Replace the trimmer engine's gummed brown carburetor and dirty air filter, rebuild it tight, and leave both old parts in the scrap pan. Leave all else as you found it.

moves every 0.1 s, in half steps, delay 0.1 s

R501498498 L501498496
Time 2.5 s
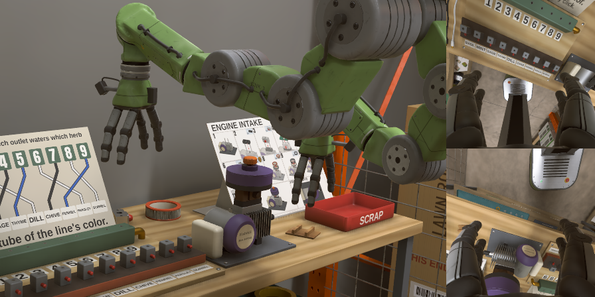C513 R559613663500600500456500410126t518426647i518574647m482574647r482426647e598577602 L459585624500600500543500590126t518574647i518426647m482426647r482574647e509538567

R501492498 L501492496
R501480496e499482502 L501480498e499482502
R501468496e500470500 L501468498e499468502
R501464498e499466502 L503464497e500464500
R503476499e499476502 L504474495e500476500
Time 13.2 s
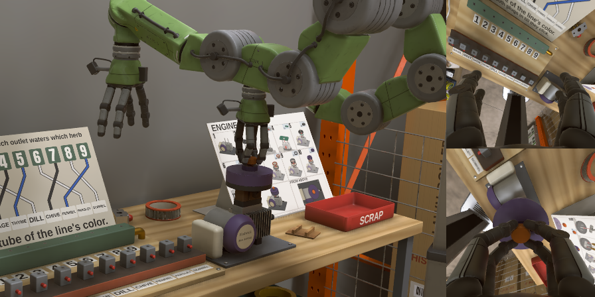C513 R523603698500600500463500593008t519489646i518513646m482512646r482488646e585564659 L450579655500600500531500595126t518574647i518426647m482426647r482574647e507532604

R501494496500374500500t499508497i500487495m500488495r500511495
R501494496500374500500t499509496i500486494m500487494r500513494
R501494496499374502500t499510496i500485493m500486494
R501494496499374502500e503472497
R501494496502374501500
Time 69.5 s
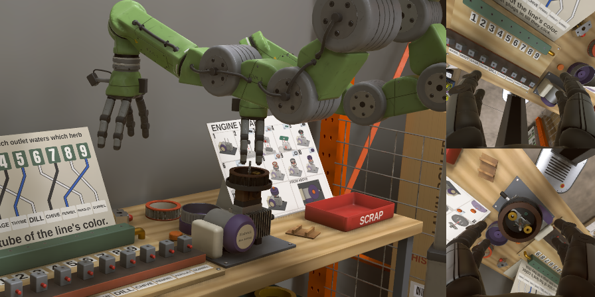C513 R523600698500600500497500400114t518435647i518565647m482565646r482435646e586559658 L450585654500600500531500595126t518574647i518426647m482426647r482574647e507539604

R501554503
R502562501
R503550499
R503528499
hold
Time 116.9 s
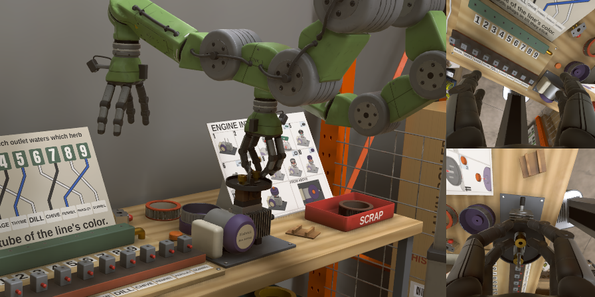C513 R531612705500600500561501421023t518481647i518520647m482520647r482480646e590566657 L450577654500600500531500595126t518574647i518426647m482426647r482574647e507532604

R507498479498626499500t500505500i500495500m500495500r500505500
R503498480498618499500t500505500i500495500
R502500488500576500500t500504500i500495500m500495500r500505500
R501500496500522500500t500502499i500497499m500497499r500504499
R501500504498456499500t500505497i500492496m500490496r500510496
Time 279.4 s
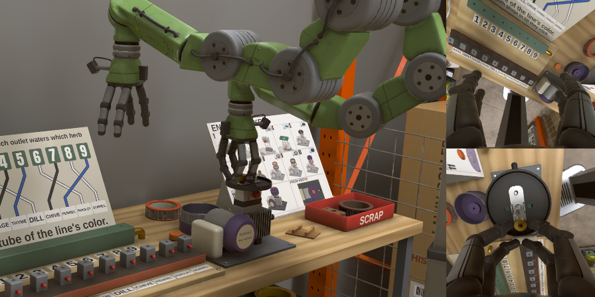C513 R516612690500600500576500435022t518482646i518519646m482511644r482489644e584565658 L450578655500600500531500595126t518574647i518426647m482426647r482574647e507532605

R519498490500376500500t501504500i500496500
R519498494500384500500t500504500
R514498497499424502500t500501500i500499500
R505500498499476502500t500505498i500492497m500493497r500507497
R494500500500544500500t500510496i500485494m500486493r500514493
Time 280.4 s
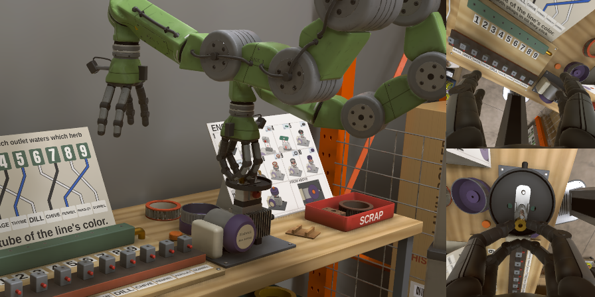C513 R515612691500600500569501428014t518485646i518515646m482505643r482494643e584566658 L450578655500600500531500595126t518574647i518426647m482426647r482574647e507532605

R496496518500626500500t500503499i500495499m500497499r500503499
R498498516500616500500t500500499i500501500m500501500r500499500
R501498509500576500500t500499500m500501500r500499500
Rt500498499i500501499m500502499r500498499
R503498499500506500500t500498500i500502500m500502500r500498500
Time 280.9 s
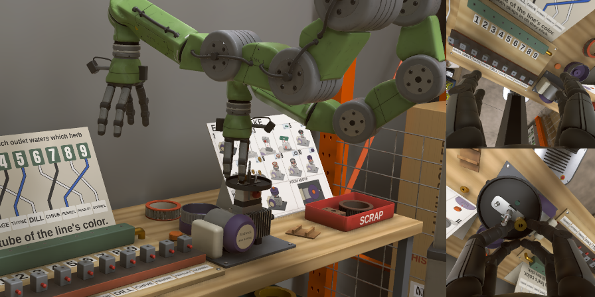C513 R514612694500600500487500401018t518483646i518517646m482507644r482493644e581570660 L450578655500600500531500595126t518574647i518426647m482426647r482574647e507532605

Rt500498500i500502500m500502500r500498500
hold
Rt500498500i500499500
hold
R501500496502490501500
R502500490502450501500
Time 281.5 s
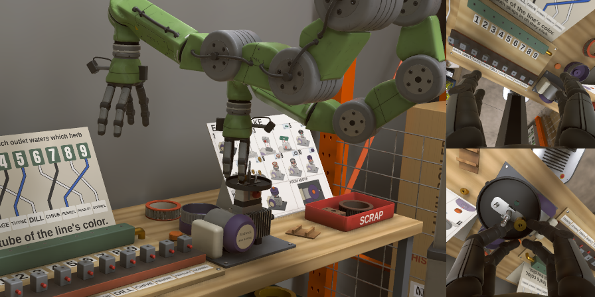C513 R514612694500600500487500401021t518481646i518518646m482509644r482491644e581570660 L450578655500600500531500595126t518574647i518426647m482426647r482574647e507532605

R504500484500406500500
R507500481500380500500
R509498482500374500500t500501500i500501500m500505501r500495501e514476490
R514498484500374500500t500502500
R517498487500374500500t500501501i500498501m500502503r500498503
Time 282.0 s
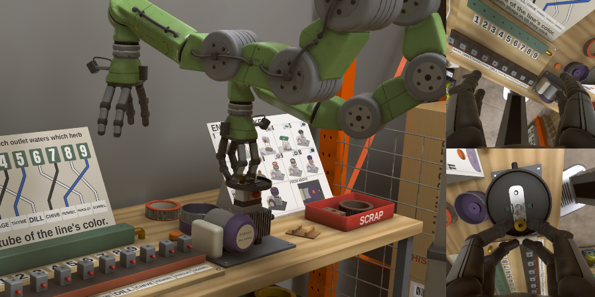C513 R516612691500600500576500435021t518481646i518518646m482513645r482487644e584565658 L450578655500600500531500595126t518574647i518426647m482426647r482574647e507532605

R519498490500374500500t500503501i500496500m500500502r500500502
R520498492500382500500t500503500i500495500
R512498496500424500500t500505500i500499499
R504500499500478500500t500503499i500495499m500496499r500504499
R494500500500544500500t500508497i500488495m500489495r500511495
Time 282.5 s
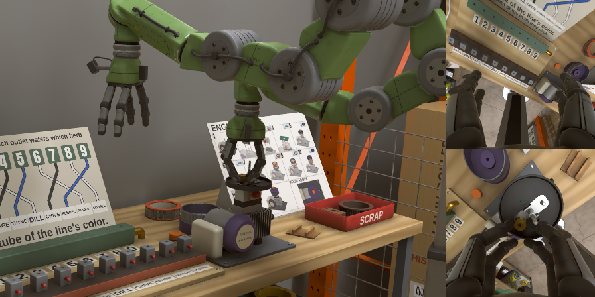C513 R519612689500600500600500506017t518484647i518517647m482512646r482488646e588562656 L450578655500600500531500595126t518574647i518426647m482426647r482574647e507532605

R487500502500596500500t500512495i500480492m500482492r500517492
R483498505500622500500t500513494i500480491m500484492r500516492
R485498507500626500500t500513494i500479491
R488498510502626501500m500487494
R491498514502626501500t500510496i500484494m500490496r500510496
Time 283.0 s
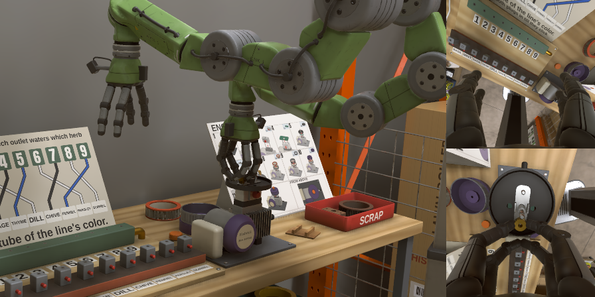C513 R515612691500600500561500421014t518485646i518515646m482505644r482494643e583566659 L450578655500600500531500595126t518574647i518426647m482426647r482574647e507532605

R496498518500626500500t500503499i500495498m500497499r500503499
R498498516500618500500t500499500i500501500m500501500r500499500
R500498511500576500500t500499500i500501500
R502498501500522500500t500498500i500501500m500502500r500498500
R503498491500456500500t500498500i500502500m500502500r500498500
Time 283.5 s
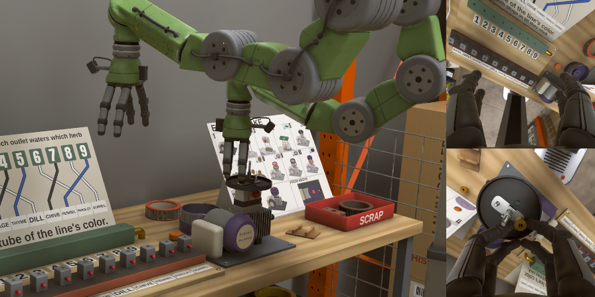C513 R514612694500600500488500401018t518483646i518517647m482507644r482492644e581569660 L450578655500600500531500595126t518574647i518426647m482426647r482574647e507532605

R504498482500404500500t500497500i500503500m500503500r500497500
R508498479500378500500t500497500
R509498480500374500500t500499500i500501500m500507501r500494501
R512500483502376501500m500508502r500493502
R516500486499374502500t501502500i500497500m500502502r500498502
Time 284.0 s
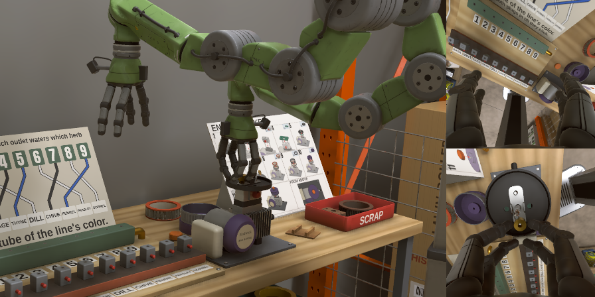C513 R516612690500600500576500435024t518480646i518520647m482514645r482486645e584566658 L450578655500600500531500595126t518574647i518426647m482426647r482574647e507532605

R520500492500374500500t501504501i500494500r500501502e520476492
R519498494500382500500
R514498497500424500500t500505500i500495500m500498500
R505498498500478500500t500504498i500495498m500496498r500505498
R493500502500544500500t500508496i500487494m500489495r500512495
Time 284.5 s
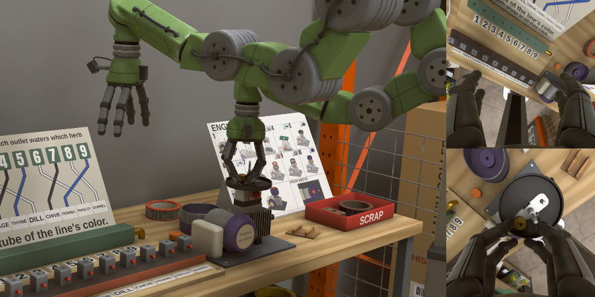C513 R519612689500600500600500506017t519483647i518516647m482512646r482488647e588562656 L450578655500600500531500595126t518574647i518426647m482426647r482574647e507532605

R485500505500594500500t500514494i500480491m500482492r500518492
R483498507502620501500t500512494i500483492m500487494r500513493
R486498510502626501500t500513494i500481491m500488494r500511494
R489496513502628501500m500489495
R492496516500628500500t500509496i500486494m500491496r500508496
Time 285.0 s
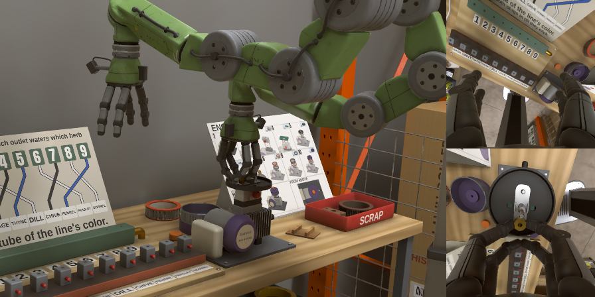C513 R515612690500600500570500428014t518485646i518515646m482506643r482495643e585565658 L450578655500600500531500595126t518574647i518426647m482426647r482574647e507532605

R496496518500626500500t500503499i500495499m500497499r500503499
R500496517500618500500t501500500i500501500m500501500r500499500
R502496511502576501500t500499500i500502500r500499500
R503498503500524500500t500499500i500502500m500502500r500498500
R503500491500456500500t500498500i500502500m500502500r500498500
